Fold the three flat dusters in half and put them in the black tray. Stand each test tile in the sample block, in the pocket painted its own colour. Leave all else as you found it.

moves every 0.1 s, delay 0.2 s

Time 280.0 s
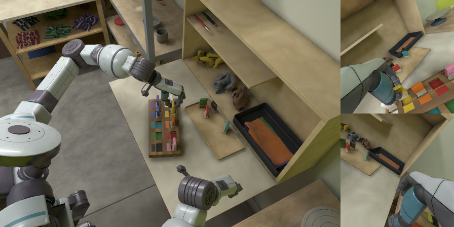C552 R536735334500600500591500542074t521510653i530605654m505606655e470716221 L498745448505600500400505492007t522457653i530430654m506428654e377719511

hold
hold
hold
hold
L500500500500499500500
L500501500
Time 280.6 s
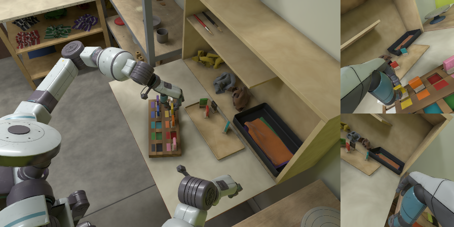C552 R536735334500600500591500542074t521510653i530605654m505606655e470716221 L497749449505600500400505493007t522457653i530430654m506428654e375722512

L500502500
L501502500
L500502500
L500503500
L500504500
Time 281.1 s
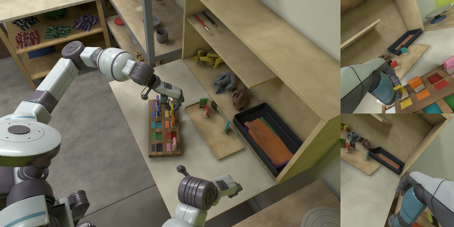C552 R536735334500600500591500542074t521510653i530605654m505606655e470716221 L497750449505600500400505492007t522457653i530430654m506428654e376722512

L500504500e497498501
L500504500
L500503500
L500503500
hold
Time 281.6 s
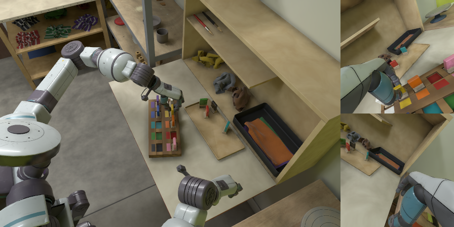C552 R536735334500600500591500542074t521510653i530605654m505606655e470715221 L497752449505600500400505492007t522457653i530430654m506428654e375722512

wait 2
Lt500494499i500504499m500502500
Lt500499500i500501500m500501500
Lt500501500i500499500m500499500
L500501500
Lt500501500i500499500m500498500
Li500499500m500498500
Lt500505500i500494500m500495500
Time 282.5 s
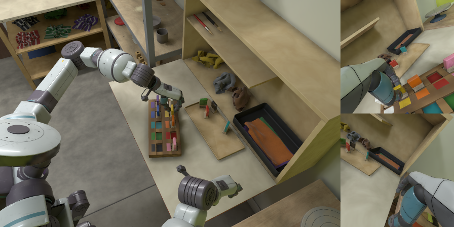C552 R536735334500600500591500542074t521510653i530605654m505606655e470715221 L497753449505600500400505492011t522459653i530428654m506427654e375722512

Lt500506500i500493500m500494500
Lt500505500
Lt500502500i500497500
hold
Li500499500
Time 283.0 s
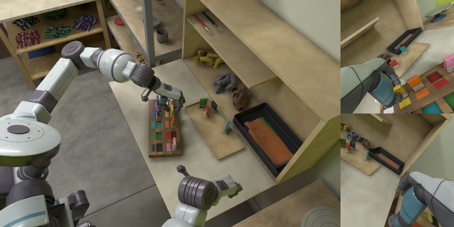C552 R536735334500600500591500542074t521510653i530605654m505606655e470715221 L497753449505600500400505492023t521464653i530421655m506420655e375722512

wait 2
L500494500
L500488500
L500482500
L501481500
L507480498
L514482495500501500500
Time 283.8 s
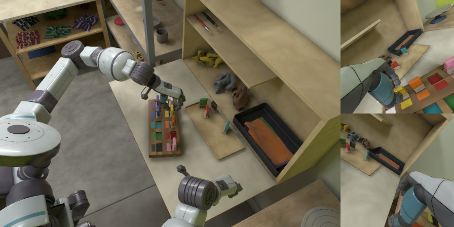C552 R536735334500600500591500542074t521510653i530605654m505606655e470715221 L497749449505600500400505492024t521464653i530420655m506420655e375721512

L521489492500504500500
L527496491500507500500e522495491
L532501489500509500500
L537501488500510500500
L540501486500510500500
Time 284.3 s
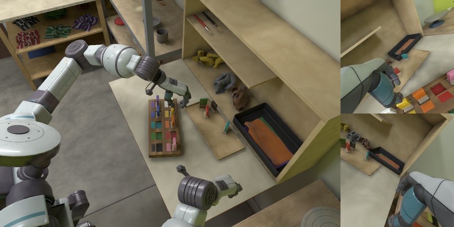C552 R536735334500600500591500542074t521510653i530605654m505606655e470716221 L504742447505600500400505497024t521464653i530420655m506420655e383718509

L543501485500510499500
L545501484500510499500
L546501484500510499500e537501477
L547501484500510499500e538499474
L546501484500510499500
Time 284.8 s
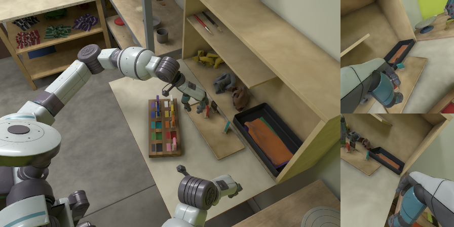C552 R536735334500600500591500542074t521510653i530605654m505606655e470716221 L524742440504600499401505514024t521464653i530420655m506420655e401719500

L543502485500510499500
L540502486500510499500
L537502488500510499500
L532502489500510499500
L526503491501510499500
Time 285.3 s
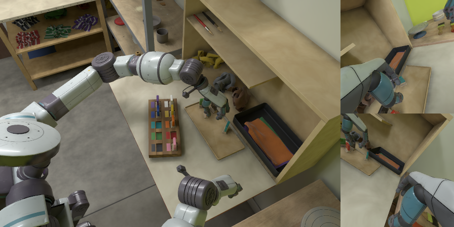C552 R536735334500600500591500542074t521510653i530605654m505606655e470715221 L547743432504600498405505531024t521464653i530420655m506420655e420719486

L520503493501509499500
L515505495
L511508497500502500500
L508512498
L505514498e502504498
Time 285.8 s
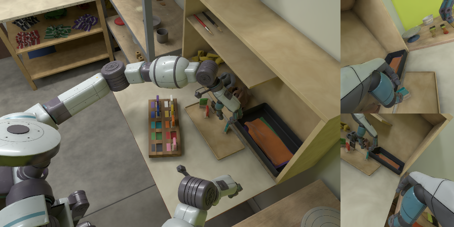C552 R536735334500600500591500542074t521510653i530605654m505606655e470715221 L559744427504600498411505546024t521464653i530420655m506420655e431721474

L503516499e498504502
L501515500e498506503
L500515500
L500515500
L500512500
